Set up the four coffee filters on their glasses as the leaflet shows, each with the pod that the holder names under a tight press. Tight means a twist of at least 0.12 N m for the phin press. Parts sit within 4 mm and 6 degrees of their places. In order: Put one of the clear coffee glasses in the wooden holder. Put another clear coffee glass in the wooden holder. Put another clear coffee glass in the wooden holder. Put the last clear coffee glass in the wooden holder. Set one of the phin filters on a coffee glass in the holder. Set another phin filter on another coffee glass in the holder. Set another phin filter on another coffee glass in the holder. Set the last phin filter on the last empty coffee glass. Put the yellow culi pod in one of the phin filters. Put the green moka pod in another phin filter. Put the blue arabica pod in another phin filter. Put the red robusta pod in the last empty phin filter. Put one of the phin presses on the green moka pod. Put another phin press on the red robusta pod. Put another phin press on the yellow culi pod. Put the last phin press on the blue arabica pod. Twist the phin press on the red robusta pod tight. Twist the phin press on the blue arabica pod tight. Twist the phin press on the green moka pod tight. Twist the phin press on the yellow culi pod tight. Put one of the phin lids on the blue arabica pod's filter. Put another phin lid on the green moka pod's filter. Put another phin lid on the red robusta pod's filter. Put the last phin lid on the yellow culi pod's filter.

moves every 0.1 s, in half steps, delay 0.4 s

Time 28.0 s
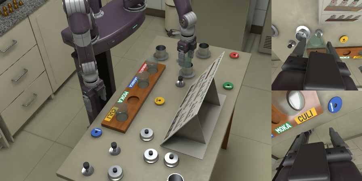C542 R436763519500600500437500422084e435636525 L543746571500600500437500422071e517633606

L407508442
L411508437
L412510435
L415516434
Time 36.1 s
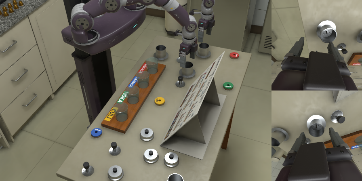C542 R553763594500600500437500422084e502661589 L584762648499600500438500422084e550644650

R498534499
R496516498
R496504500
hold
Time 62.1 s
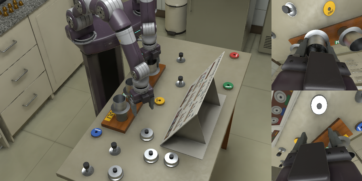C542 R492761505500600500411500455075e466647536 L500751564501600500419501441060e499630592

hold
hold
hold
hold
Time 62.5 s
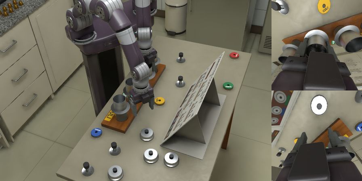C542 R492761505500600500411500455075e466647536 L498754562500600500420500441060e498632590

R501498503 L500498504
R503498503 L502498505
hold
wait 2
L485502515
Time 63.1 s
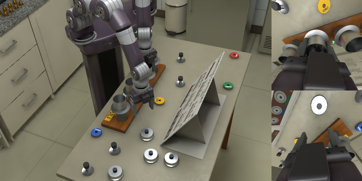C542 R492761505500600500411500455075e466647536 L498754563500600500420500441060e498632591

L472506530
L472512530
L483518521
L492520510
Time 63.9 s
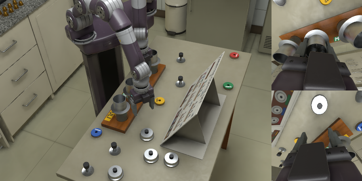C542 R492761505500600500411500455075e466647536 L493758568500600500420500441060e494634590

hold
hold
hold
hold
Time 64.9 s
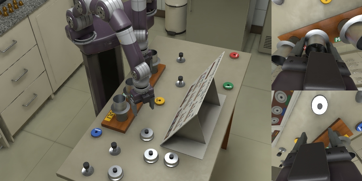C542 R493761505500600500411500455075e466647536 L493757568500600500420500441078e494633590

R540526575 L572458562
R546532582 L585480572
R545532584500500500500 L588490575
R545532584 L586494575
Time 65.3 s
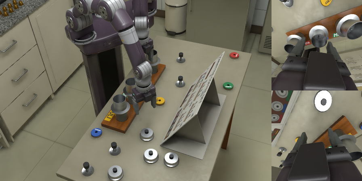C542 R496764512500600500411500455075e470648539 L498741572500600499419499441075e498621604

R542530580 L586492575
R533524566 L586492575
R524516547 L587492573
R512508524 L591492562
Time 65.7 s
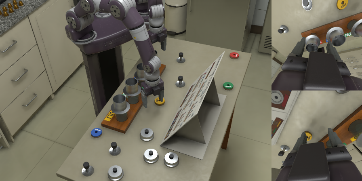C542 R507771529499600500410499455075e480652548 L517738587499600499419499441075e508616614

R502502510 L599492550
L605492529
L608490506
R498498499 L608490480
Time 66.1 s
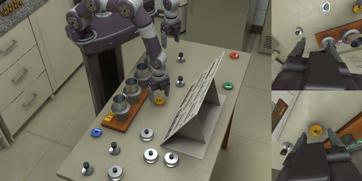C542 R512775540499600500410499455075e485656555 L536736601499600499419498441075e517615623

L601490460
L592492441501500498500
L586492428
L582492422
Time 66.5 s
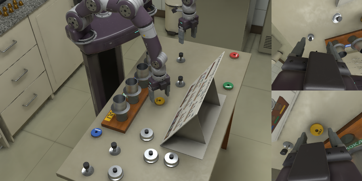C542 R513775540500600500411500455075e485656555 L559735603499600499420499441075e528618623

L581492419
L581492419
L579494418
L579504420
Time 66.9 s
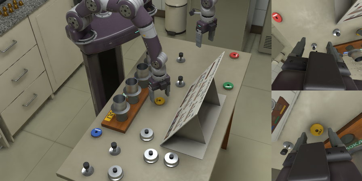C542 R513775540500600500411500455075e485656555 L578733588499600500420499441075e539625615

L575520425
L556554443
L534586464
L514604482
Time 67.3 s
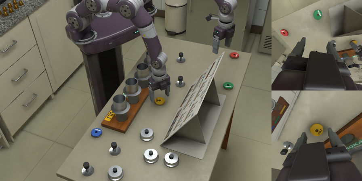C542 R513775540500600500411500455075e485656555 L595732571499600501420500441075e549637605

L502610494
L497614501
L497610501
L497592501
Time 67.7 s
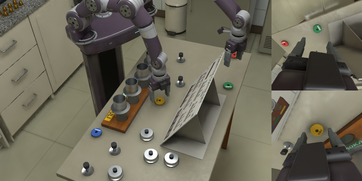C542 R513775540500600500411500455075e485655555 L604749562499600501420500441075e557655598

L497568501
L497536501
hold
L496500500
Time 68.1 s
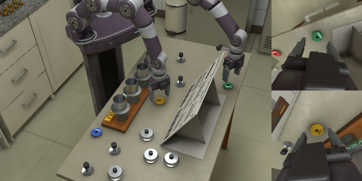C542 R513775540500600500411500455075e484655555 L604771562499600500420500441075e560671596

hold
hold
hold
hold
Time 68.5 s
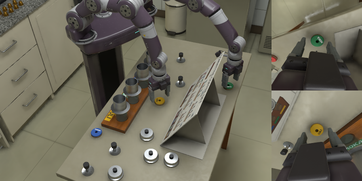C542 R513775540500600500411500455075e484655555 L604776562500600500420500441075e560675595

hold
R496498500 L496496500
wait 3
R496512498
R497524497
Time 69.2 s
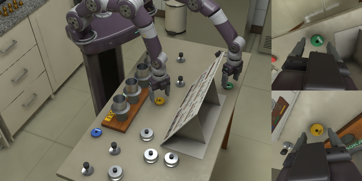C542 R512775540500600500411500455075e484655555 L604776562500600500420500441075e560675595

R499528497
R498524499
R497512501
hold
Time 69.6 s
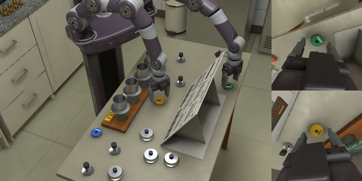C542 R512778540500600500411500455075e485658554 L604776562500600500420500441075e560675595

hold
hold
R497498501500500500471
hold
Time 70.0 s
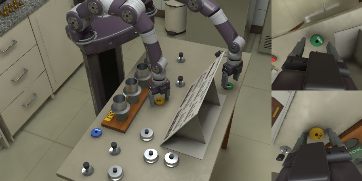C542 R512781539500600500411500455075e486661554 L604776562500600500420500441075e560675595

hold
hold
R498496499
R496478498500500500493
R494454498498498499504
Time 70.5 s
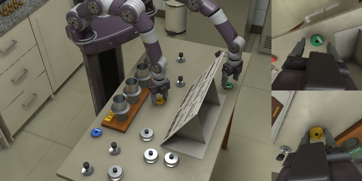C542 R512781540500600500411500455051e486661554 L604776562500600500420500441075e560675595

R490428494500496500500
R479410487500494500500
R464408476500494500500
R453414467501494503500
R441426458501492503500
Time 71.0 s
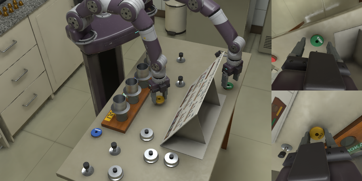C542 R512775539500600499411500454051e483653554 L604776562500600500420500441075e560675595

R433434453499492502500
R426444448499492502500
R423452446499492502500
R421458445501494503500
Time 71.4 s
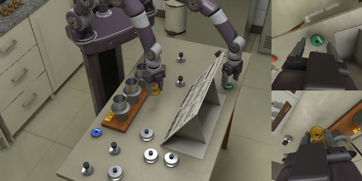C542 R504756533501600500413500450051e472637553 L604776562500600500420500441075e560675595

R420460443499494502500
R418468442499492502500
R422478444499492502500
R438498457
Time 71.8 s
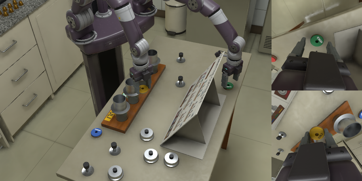C542 R489744523501600500416501445051e459629549 L604776562500600500420500441075e560675595

R460514472499498502500 L497498501
R479514487
hold
hold
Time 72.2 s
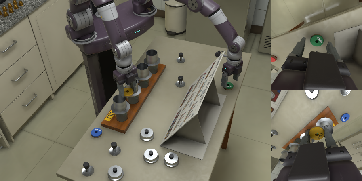C542 R473739511501600500419501441051e449626545 L604776562500600500420500441075e560675595

hold
hold
hold
R490504513 L497510503
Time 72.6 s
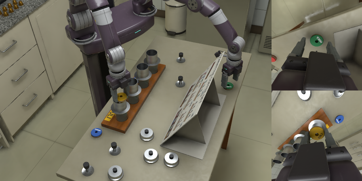C542 R469741508500600500420500441051e448627543 L604776562500600500420500441075e560675595

R481508525 L493522506
R482512523 L493524506
R490516513 L497520503
R495518507
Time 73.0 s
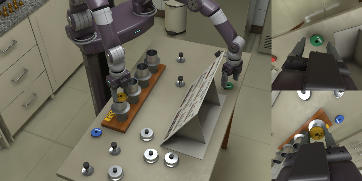C542 R468742509500600500420500441051e448627544 L603777562500600500420500441075e560675595

R497516501
R497508501 L500498500
hold
hold
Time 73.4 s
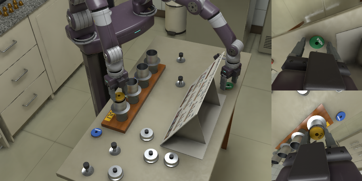C542 R466745512500600500420500441051e448628543 L603782562500600500420500441075e560679595

L497498501500500500471
L497498501
hold
hold
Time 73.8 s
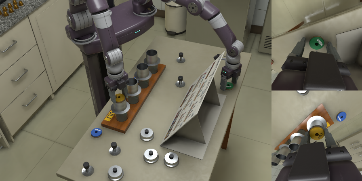C542 R466746512500600500420500441051e448629543 L603782562500600500420500441075e560679595

R497500501500500500519
L497498501500500500494
hold
R499498502
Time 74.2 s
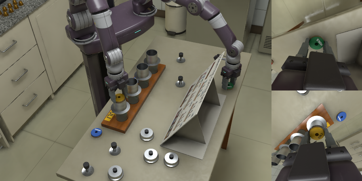C542 R466746512500600500420500441051e448629543 L603782562500600500420500441050e560679595

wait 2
R497496501 L499492502
R493480497 L499474502
R484464491500504500506 L497450501
R459466474500516500500 L497422503
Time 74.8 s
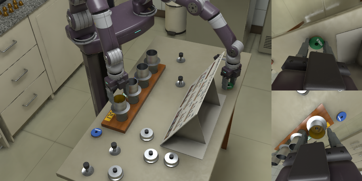C542 R466747512500600500420500441070e448629543 L603782562500600500420500441050e560679595

R432482455500528500500 L497400503
R419500445500534500500 L497390501
R417516444500536500500 L496390498
R426536450499536502500 L496390500
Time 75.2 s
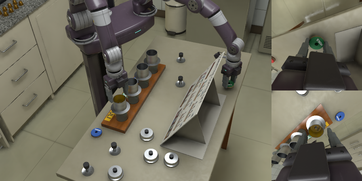C542 R464742511500600500418500443076e444626544 L603775562500600500420500441050e560670596

R436556456499536502500 L491390505
R450574469499536502500 L477394514
R464588478499536502500 L458404524
R475594487497534501500 L436424534
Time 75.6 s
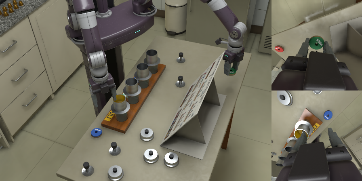C542 R447743499501600500406501465076e435629536 L603752562500600500420500441050e556654598

R483594493497532501500 L418446542
R492578499497524501500 L407472548
R497556501497514501500 L403492551
R499530502 L402504553
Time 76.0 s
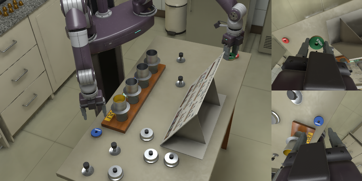C542 R438760493500600501400500491076e432643524 L597731565501600499420500441050e547636604

L401510552
Re499502502 L401512552e454464522
L401512552
L399512545
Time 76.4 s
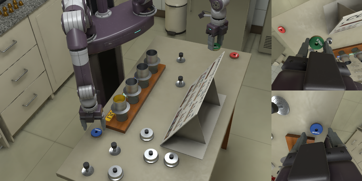C542 R436775492500600501400500506076e432654519 L577726575501600500420500441050e534623612

L397514535
L394514521
L394514506
L397516487501500503500
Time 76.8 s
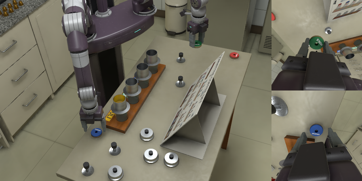C542 R436775492500600500400500506076e432654520 L557729586501600500420500441050e524616617

L400516469
L409514449
L416514437
L424514427
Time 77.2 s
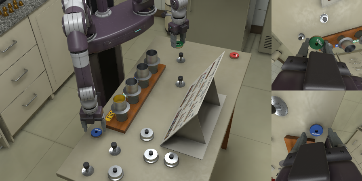C542 R436775492500600500400500506076e432654520 L534732588501600500420501440050e514614617

L429512421
L431510417
L431512415
L433512416
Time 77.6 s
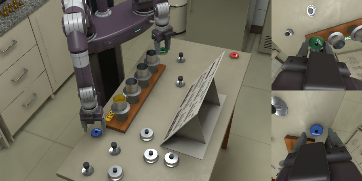C542 R436775492500600500400500506076e432654520 L515736577501600501420501440050e506618608

L433512416
L433512416497500501500
L433512420
L445508434
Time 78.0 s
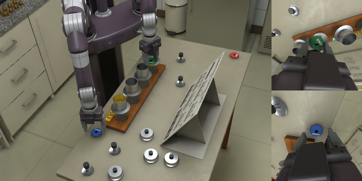C542 R436775492500600500400500506076e432654520 L500738559500600501420501440050e498624596

L460506451
L480504476
hold
L499498502
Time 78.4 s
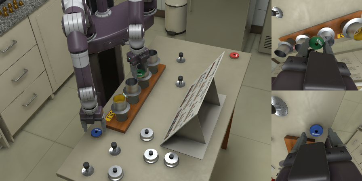C542 R436775492500600500400500506076e432654520 L486741542501600501420501440050e491632587

hold
hold
hold
hold
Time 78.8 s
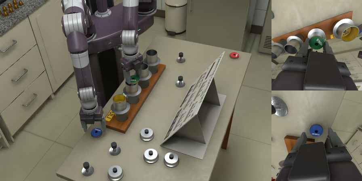C542 R436775492500600500400500506076e432654520 L482742537500600500420500440050e490634585

hold
R503498503 L505500504
hold
hold
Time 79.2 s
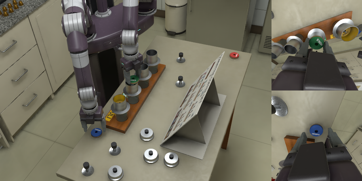C542 R436775492500600500400500506076e432654520 L482742537500600500420500440050e490634585

R501496503
hold
R500498504 L498498504
R500510504 L491502511
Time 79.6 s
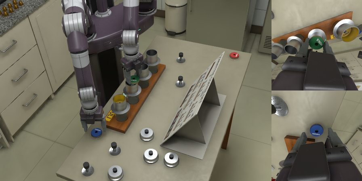C542 R436775492500600500400500506076e433654520 L483742537500600500420500440050e490634585

R501520503 L483506521
R501524503 L483510519
R501522503 L491514511
R501514503 L497518507
L500516504
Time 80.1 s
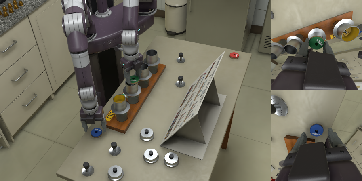C542 R437777492500600500400500506076e433656519 L481743538500600500420500440050e489634585

L501510503
hold
hold
R501498503500500500470
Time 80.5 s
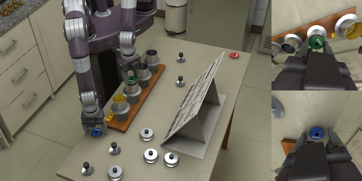C542 R437781492500600500400500506076e433659518 L479746540500600500420500440050e488635584

hold
hold
hold
L498498504500500500520
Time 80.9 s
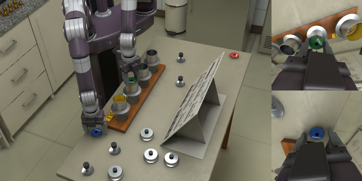C542 R437781492500600500400500506076e433659518 L480747540500600500420500440050e488636584

R498496504500500500494
L501498503
hold
R501498503
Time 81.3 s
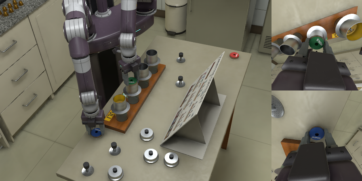C542 R437781492500600500400500506051e433659518 L480747540500600500420500440055e488636584

hold
R501496503 L501496503
R501476503 L504478506
R501448503500498500500 L512458512500500500506
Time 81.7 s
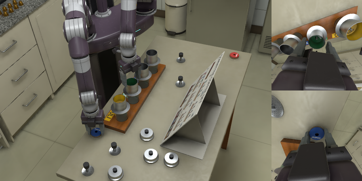C542 R437781492500600500400500506051e433659518 L480747540500600500420500440070e488636584

R504418506500492500500 L542458530
R508398512500486500500 L571472549
R517390522500482500500 L588492558
R525392534502480501500 L595508559
R535404547502480501500 L595520559
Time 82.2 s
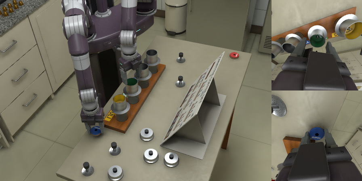C542 R437774492500600500400500504051e433650522 L482742541500600500420500440076e490630588

R545418560503480499500 L592524560
R555440575503480499500 L592524560
R563460587503478499500 L592524560
R568478591502478501500 L592526560
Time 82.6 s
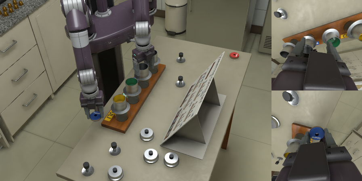C542 R441751497500600499400500491051e435632534 L501741552499600500420499440076e501626593

R569488594503478499500 L592526560
R569494594503480499500 L592526560
R569494594503480499500 L593524558
R569494596503478499500 L591524557
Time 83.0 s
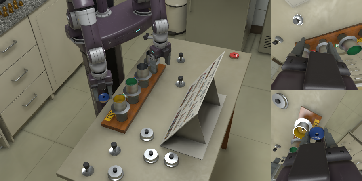C542 R453740513500600499403499476051e441622548 L520746564499600500420499440076e514627596

R569494596503478499500 L591524557499500497500
R569496594503478497500 L591526557
R569496594503480497500 L593526558
R568500591503480499500 L593524558
